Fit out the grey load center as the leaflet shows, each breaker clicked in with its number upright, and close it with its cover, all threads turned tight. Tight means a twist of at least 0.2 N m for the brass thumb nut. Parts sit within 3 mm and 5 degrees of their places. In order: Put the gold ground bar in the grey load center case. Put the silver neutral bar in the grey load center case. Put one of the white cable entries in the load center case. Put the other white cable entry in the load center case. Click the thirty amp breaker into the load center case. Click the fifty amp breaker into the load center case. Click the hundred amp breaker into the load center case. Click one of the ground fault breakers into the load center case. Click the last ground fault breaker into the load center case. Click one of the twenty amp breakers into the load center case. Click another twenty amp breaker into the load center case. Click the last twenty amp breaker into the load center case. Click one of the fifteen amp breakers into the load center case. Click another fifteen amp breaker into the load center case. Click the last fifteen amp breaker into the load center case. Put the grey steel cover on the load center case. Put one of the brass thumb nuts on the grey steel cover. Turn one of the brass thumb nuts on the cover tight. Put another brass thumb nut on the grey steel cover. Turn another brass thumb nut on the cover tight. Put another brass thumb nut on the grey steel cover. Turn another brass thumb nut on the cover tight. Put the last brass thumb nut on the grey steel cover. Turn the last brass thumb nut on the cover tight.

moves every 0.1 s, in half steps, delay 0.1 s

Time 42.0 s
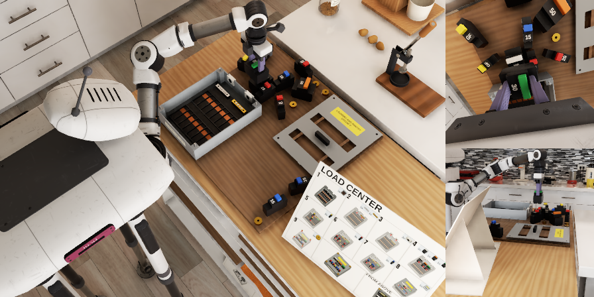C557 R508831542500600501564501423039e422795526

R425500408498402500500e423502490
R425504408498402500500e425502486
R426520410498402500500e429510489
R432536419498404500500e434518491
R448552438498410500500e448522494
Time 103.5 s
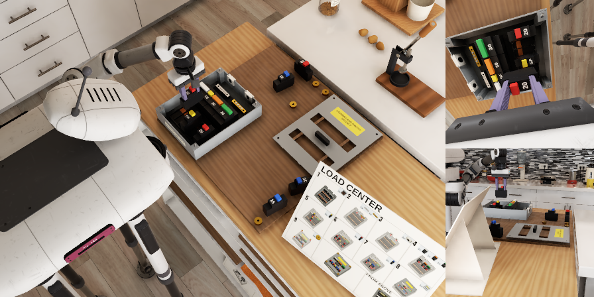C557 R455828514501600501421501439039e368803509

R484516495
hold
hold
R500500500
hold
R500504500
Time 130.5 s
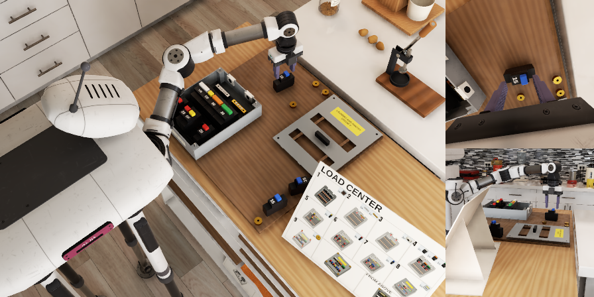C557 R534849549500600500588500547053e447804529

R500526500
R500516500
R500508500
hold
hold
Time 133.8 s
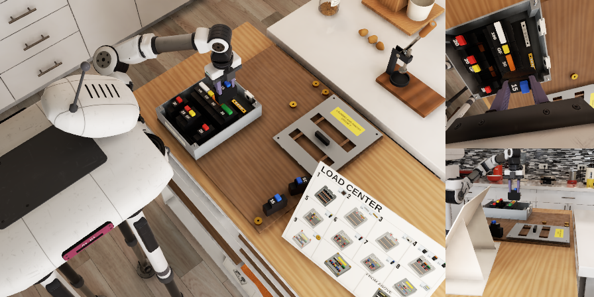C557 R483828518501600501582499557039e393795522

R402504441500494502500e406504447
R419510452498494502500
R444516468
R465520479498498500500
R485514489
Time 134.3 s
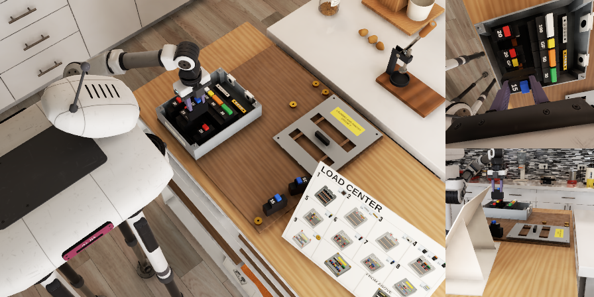C557 R458830503500600501580499560039e372798511

hold
hold
hold
R500504500
R500510500
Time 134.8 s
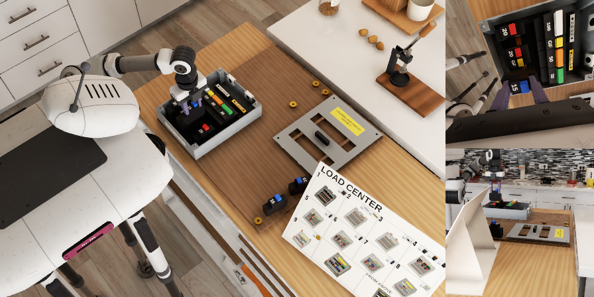C557 R456832502500600500579500561039e370800510

R500516500
R500518500
R500518500
R500518500
R500520500
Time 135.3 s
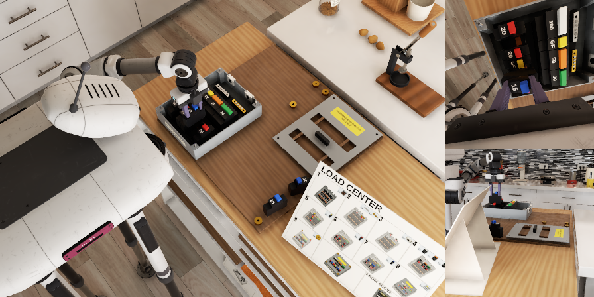C557 R456836502500600500579500561039e369801511

R500520500
hold
hold
hold
R500512500
R500524502
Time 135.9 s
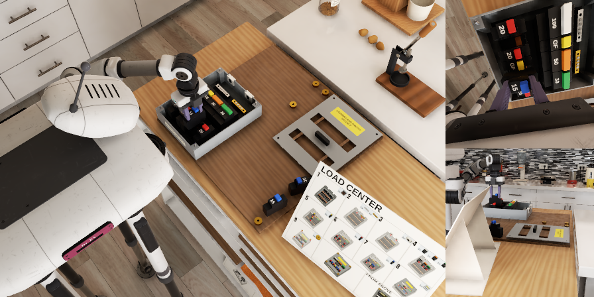C557 R456839502501600500579499561039e369803511

R498534502
R498536500
R500534500e498518506
R500530500e502516506
R500522500e502512504
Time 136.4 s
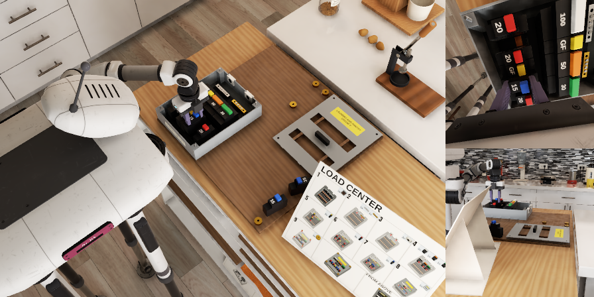C557 R456847502500600500579500561039e367806512

R500518500
R500514500
R500514500
R500514500
R500520500
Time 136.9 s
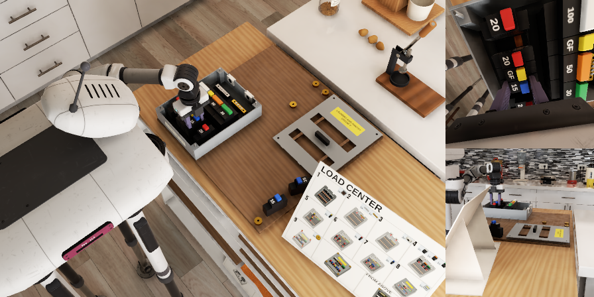C557 R456851502501600500579499561039e367809512

R500520500
hold
R500510500
R500500500
R500496500
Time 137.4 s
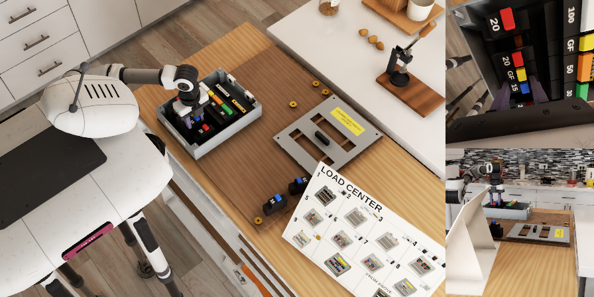C557 R456852502501600500579499561039e367809512

R500492500
hold
hold
R500498500
R500504500500500500511
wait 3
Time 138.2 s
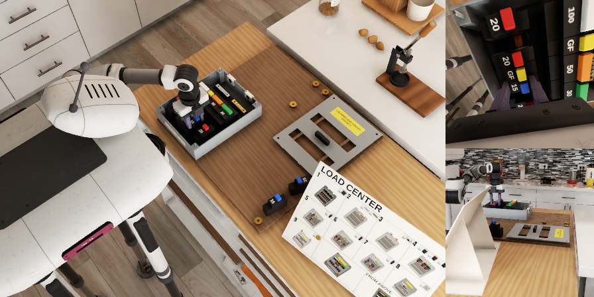C557 R456852502501600500579499561039e367808512

hold
hold
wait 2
R500486500
R504466498
R525450488500502500500
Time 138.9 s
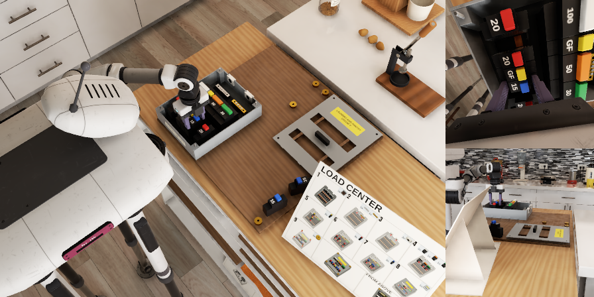C557 R456850502501600500579499561050e367808512

R552448474500504500503
R587462458500508500500e601440540
R612480446500510500500e640462563
R625494437500512500500e660468560
R627500435500514500500e663468542
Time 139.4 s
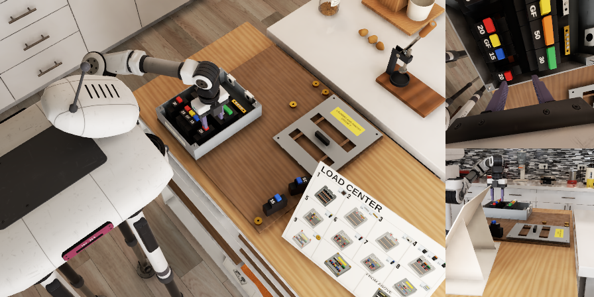C557 R475841493500600500583500556053e386797520

R625500431500514500500e666484532
R624500427498514498500e667496519
R620502423498514498500e668512509
R616502420500514498500e659506488
R613502414500514498500e649494469
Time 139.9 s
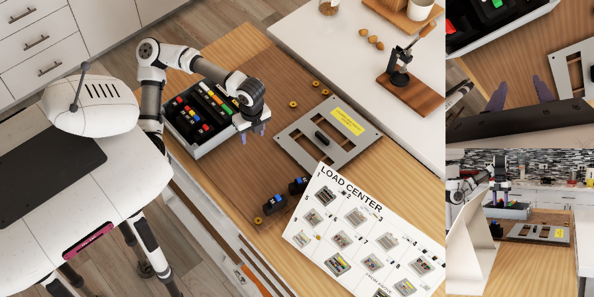C557 R506841475499600500589500545053e429793527

R609500410500514498500e645504459
R603500403500514498500e646518451
R598504401498514500500e633518442
R583510412498512500500e605508438
R566516427500510498500e580506444
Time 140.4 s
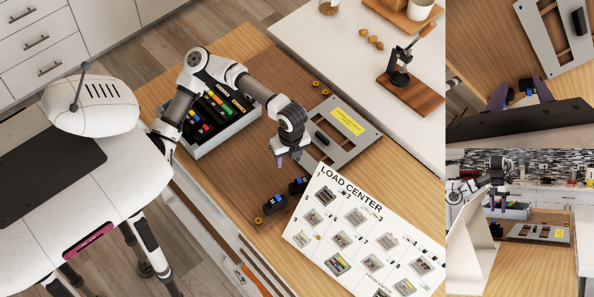C557 R532841451499600500594501534053e467795516

R544524451500508498500
R526528474500508498500
R511522491
hold
hold
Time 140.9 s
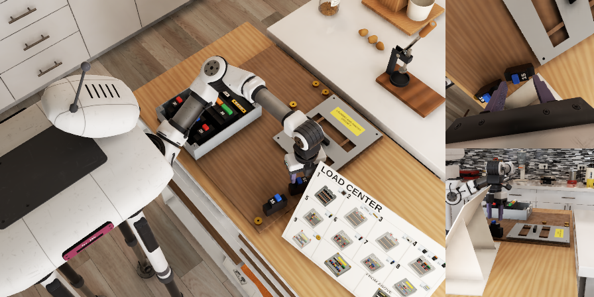C557 R541846442500600500596500528053e479797508

hold
R500514504
R500528504498500500500
R498538504
R500536502
R500528500
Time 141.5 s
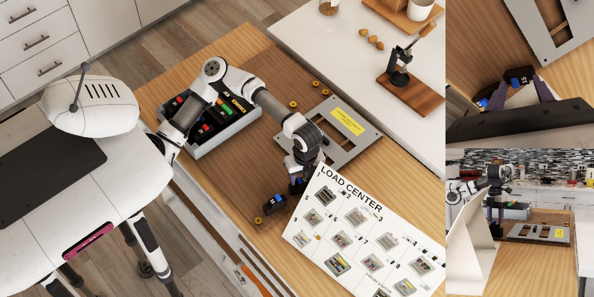C557 R540851443500600499596500528053e479799509

R500518500
R500508500
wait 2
R500500500500500500460
R500500500500500500460
R500500500500500500460
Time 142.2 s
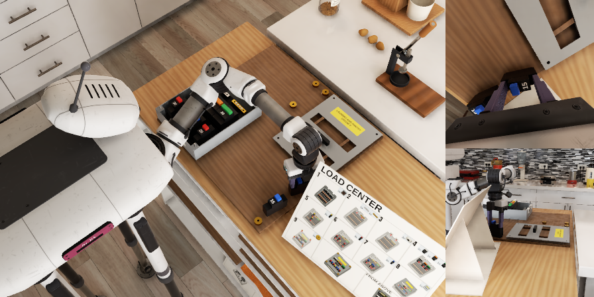C557 R540855443500600499596500528053e479800510

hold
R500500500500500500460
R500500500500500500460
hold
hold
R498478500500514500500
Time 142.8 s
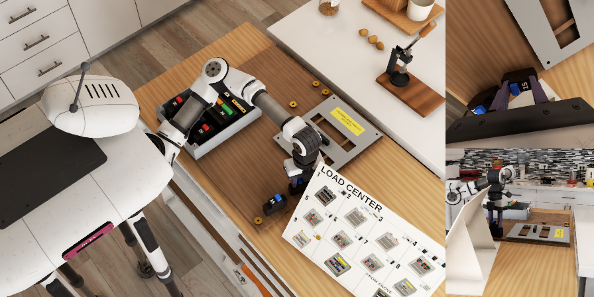C557 R540855443500600499596500528039e479800510

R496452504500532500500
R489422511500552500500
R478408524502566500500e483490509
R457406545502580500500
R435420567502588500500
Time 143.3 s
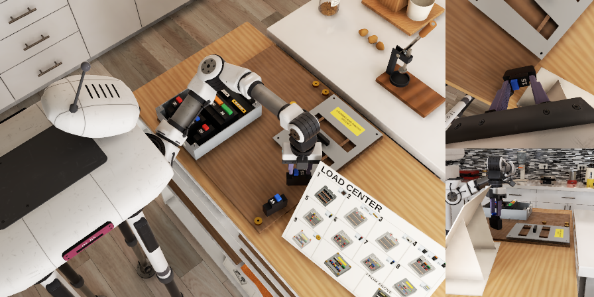C557 R537839446500600500599500489041e477798511

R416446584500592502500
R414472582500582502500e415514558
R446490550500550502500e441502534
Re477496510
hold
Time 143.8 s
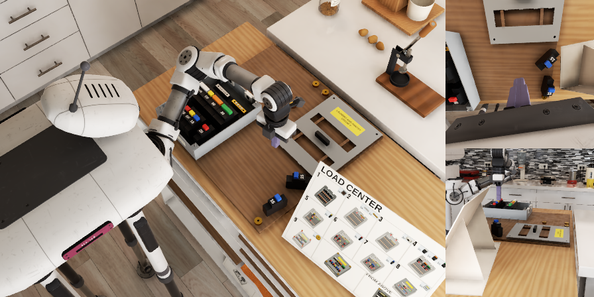C557 R520828462500600499574499433000e460800522

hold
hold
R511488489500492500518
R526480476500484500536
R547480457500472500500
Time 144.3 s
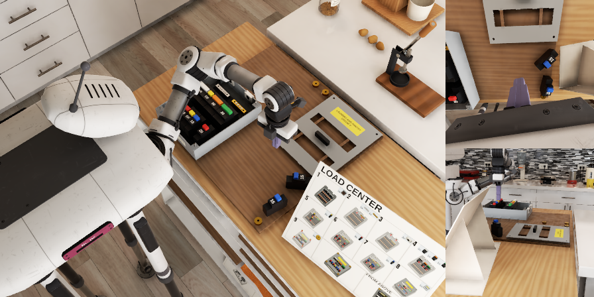C557 R522827461500600499577500436000e461799522

R562496444500464500540
R567530439500458498538
R560564444500454498500
R541584463500454498500e535516483
R523582482500458500500e522524498
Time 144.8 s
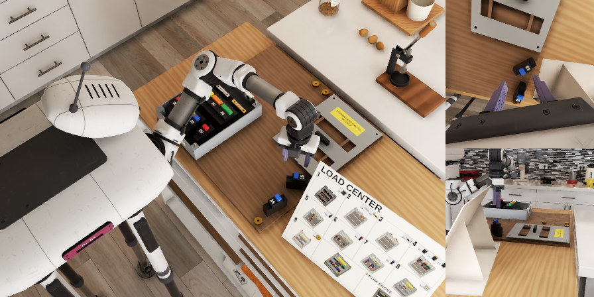C557 R537834447500600500594500465054e473793511

R508568495500466500500e515536509
R502546498500476498500e513542513
R500524498500488498500
R500508500
hold
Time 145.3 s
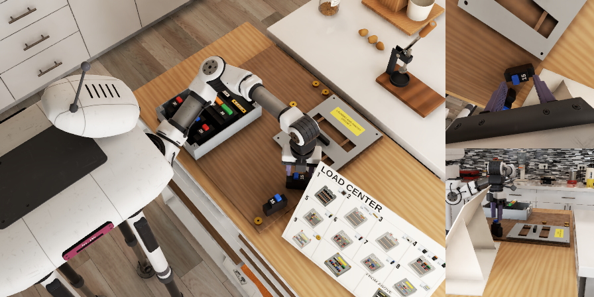C557 R539846446500600500599500486054e478801512

hold
R500514500
R500528502498500500500
R500536502
R500534502
R500528500
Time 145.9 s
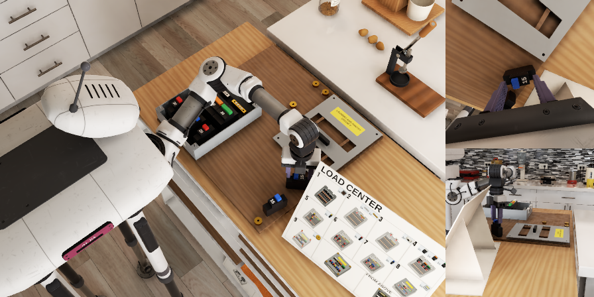C557 R538851446500600499599499486054e478803513

R500518498
R500508500
hold
hold
hold
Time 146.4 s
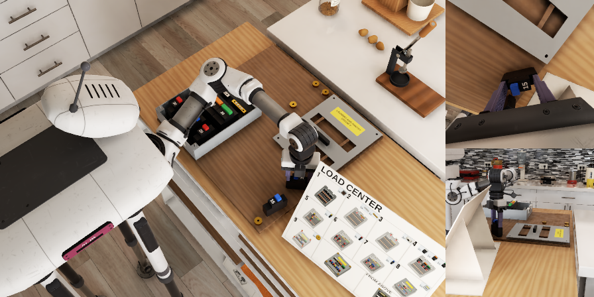C557 R538855446500600499599499486054e478805513

R500500500500500500460
R500500500500500500460
R500500500500500500460
R500500500500500500460
R500502500500500500460
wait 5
R498478500500512500500
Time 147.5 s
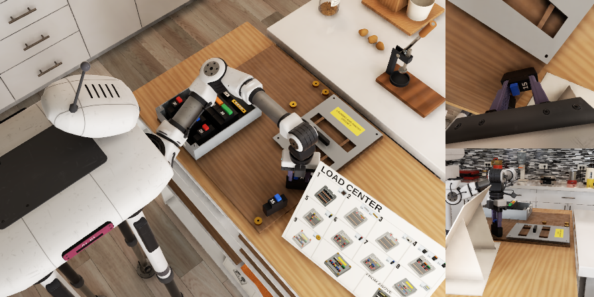C557 R538855446500600499599500486039e478805513

R496454504500526500500
R489426511500542500500
R478410522502556500500e486486505
R457406541500568500500
R437418561500576500500
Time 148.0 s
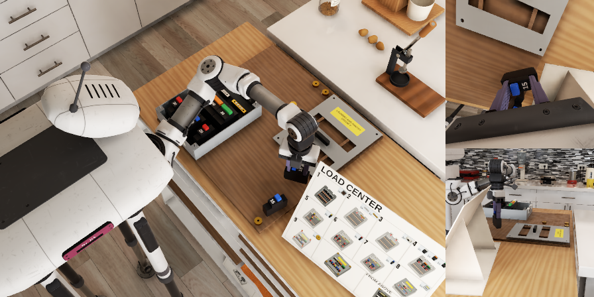C557 R536842448500600499592499460039e476802514

R418442578500578500500e416492550
R405466585502578502500e394490554
R397486585502578502500e376492553
R392496582502580502500e368502548
R388500578500580500500e355498537
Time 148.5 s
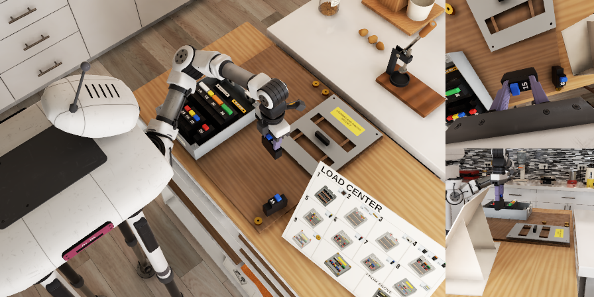C557 R516829467500600499546499411039e454801526

R384500572500580502500e342492524
R383500567500580502500e345502512
R381500563502580502500e344510500
R379502561500578502500e339512486
R379502557500578502500e338512470
